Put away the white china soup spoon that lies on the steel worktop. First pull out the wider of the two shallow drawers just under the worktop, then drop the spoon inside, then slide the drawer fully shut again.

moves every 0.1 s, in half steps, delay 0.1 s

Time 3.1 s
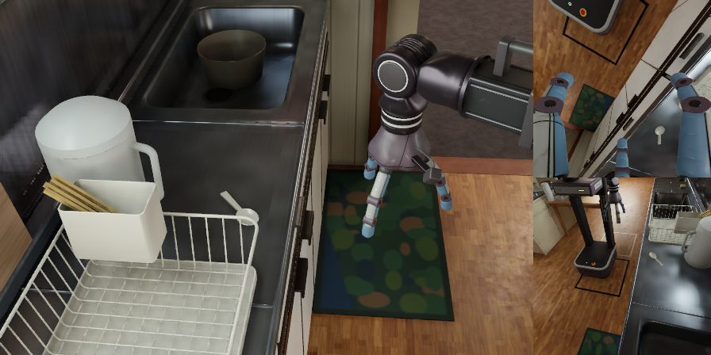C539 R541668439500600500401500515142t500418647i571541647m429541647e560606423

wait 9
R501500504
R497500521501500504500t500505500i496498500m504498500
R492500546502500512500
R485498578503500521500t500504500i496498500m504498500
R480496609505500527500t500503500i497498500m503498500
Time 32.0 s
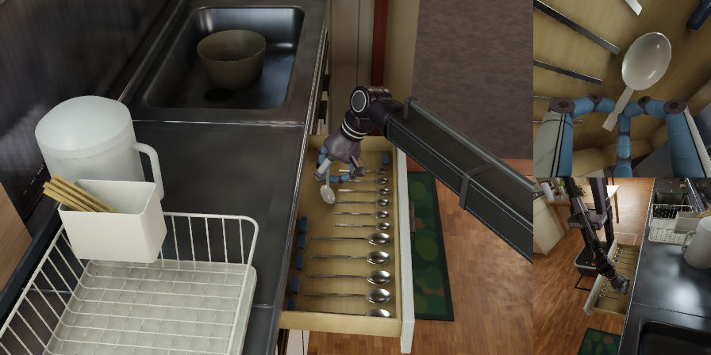C539 R520739543457590507411457514009t500481632i510506630m496505631e558683517

hold
Rm503495497
Rt500503498i501501500m498498499
Rt500499500i506504502m489503501
Rt500496501i510505503m485506502
Rt500496501i509505503m485506502
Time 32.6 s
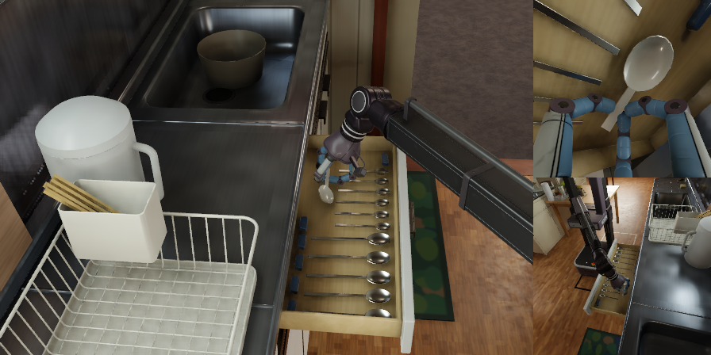C539 R520739543457590507411457514012t500481632i512507630m493506631e558683517

Rt500497500m491504501
Ri502501500m497501500
hold
hold
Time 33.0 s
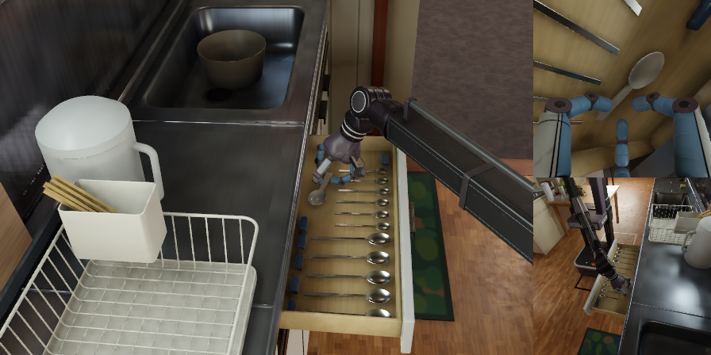C539 R520739543457590507411457514031t500477633i520512633m480512632e558683517

hold
R509494498502500509500t500497500i503502500m498502500
R518486493501500517500t500492500i508504500m493504500
R534470487505500530500t500489505i512507507m488507507
R545456482507500539500t500486511i513507512m487507512
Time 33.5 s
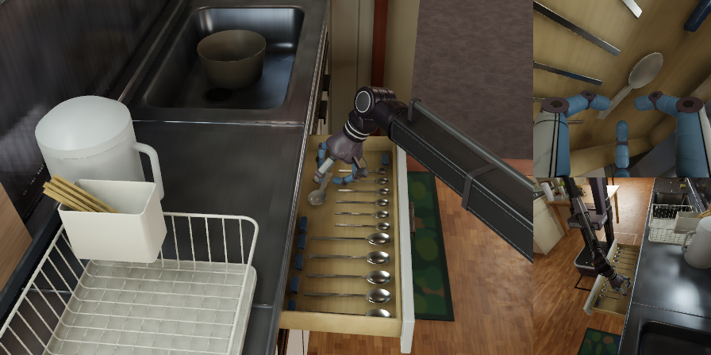C539 R521738542453588507413453514041t500471633i525514633m476514633e560683516

R556444479508500546500t500487512i508505510m492505510
R560436475507500549500t500492508i506504507m493504507
R568430471507500552500
R572424467509500553500m498501502
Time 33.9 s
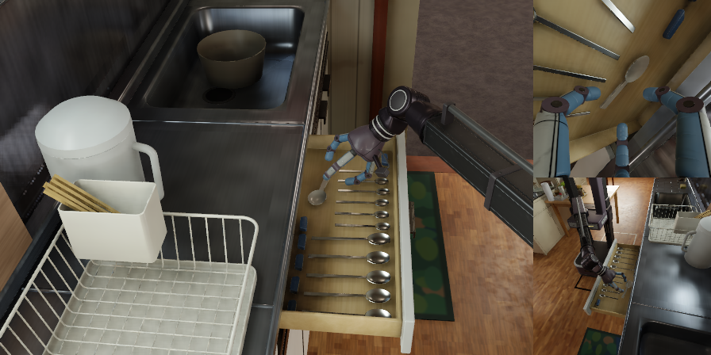C539 R528729539435575510426434512070t500457647i537521645m463521645e576683511

R578418462509500553500
R584416460509500550500
R596420455508500546500
R607432453507500539500
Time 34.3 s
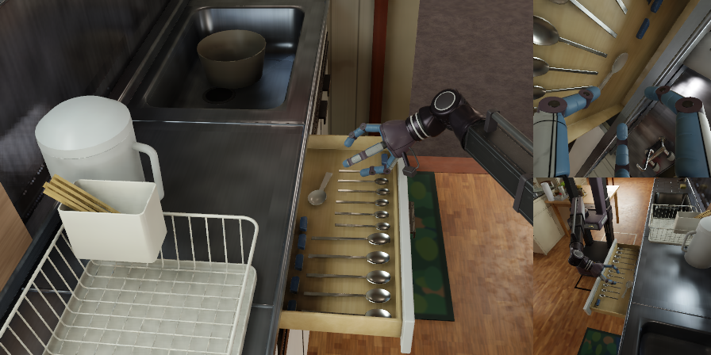C539 R539717534417555513446416508072t500456647i538522646m462522646e595683503

R620454450
R629478448
R629506445500500497500
R621528442497500484500
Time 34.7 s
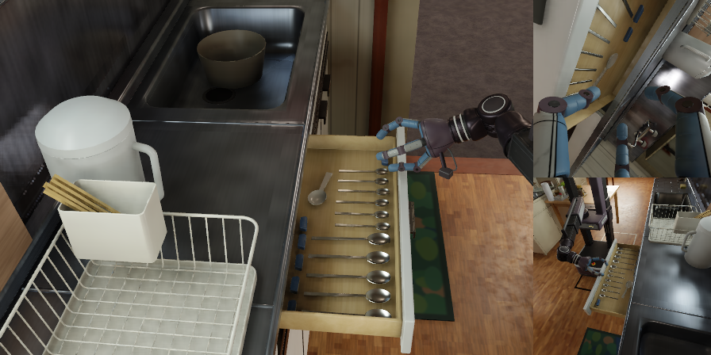C539 R557710526411542514458409506072t500456647i538522646m462522646e615684494

R601552440495500470500
R580570440492500460500
R563580438491500452500
R552582440491500450500
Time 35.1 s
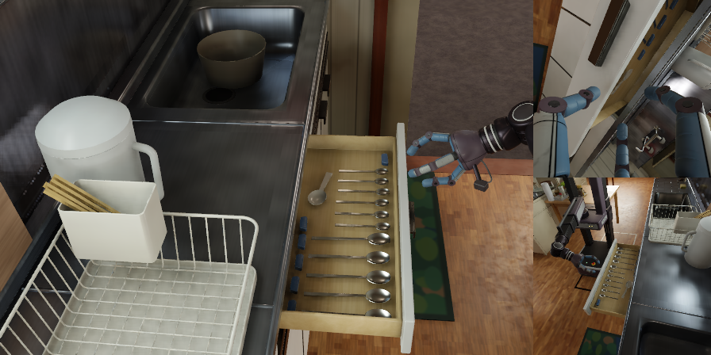C539 R573717517417555513446416508072t500456647i538522646m462522646e626683486

R539580441493500448500
R526576441493500448500
R509572443491500447500
R497564444491500450500
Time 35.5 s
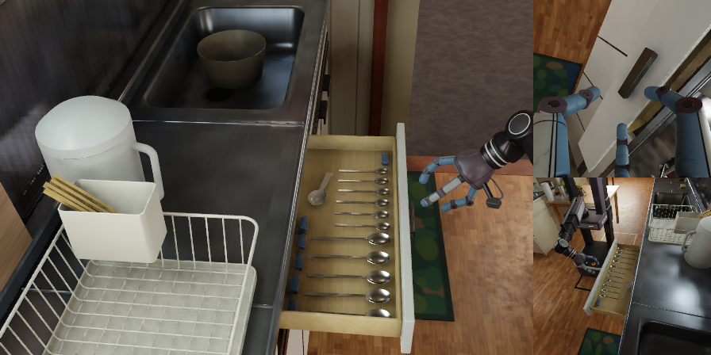C539 R579729508435575510426434511072t500456647i538522646m462522646e624683478

R490554451491500455500
R490540461493500464500
R494526474496500477500
hold
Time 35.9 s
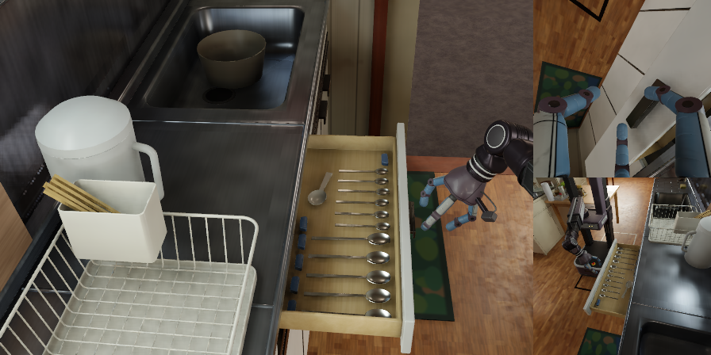C539 R578738501453588507413453514072t500456647i538522646m462522646e614683473

hold
hold
hold
R490500503
R475500505
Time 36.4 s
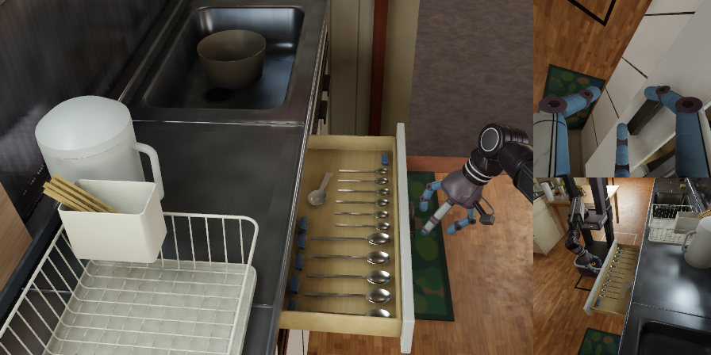C539 R578739500456590507411456514072t500456647i538522646m462522646e611683471

R455500509
R438500511
R419500513
R398500516500498500500
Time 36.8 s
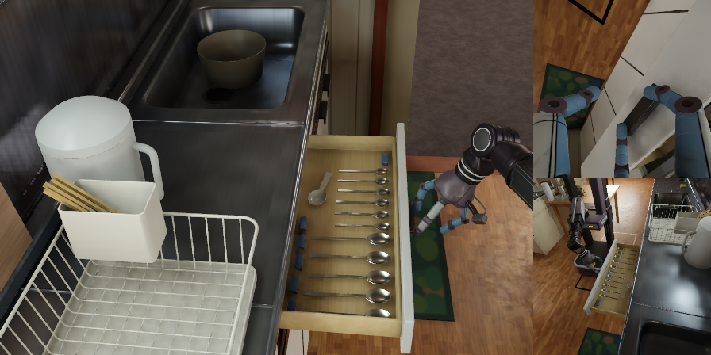C539 R574739500456590507411456514070t500456647i538519646m462520646e608683472

R382502519i500504501m499504501
R373500521i500505501
R369500522m499505501
R366500522i501505500
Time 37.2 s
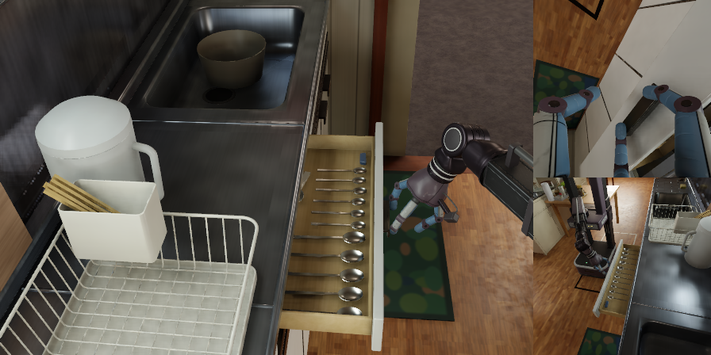C539 R558739503457590506411456513070t500456647i538520646m462519647e594683476

R368500521m499505500
R368500521i500505500m499505500
R372500520m499505500
R379500519m499505500
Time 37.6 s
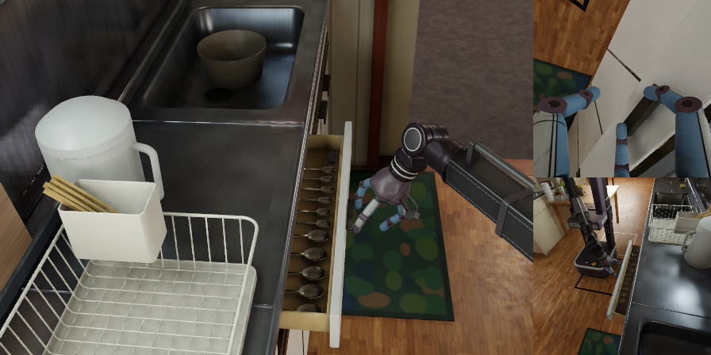C539 R539739506457590507411456513071t500456647i538521646m462521647e577683480

R394500517m499505500
R410498514i501504500m499505500
R428498511
R444498508
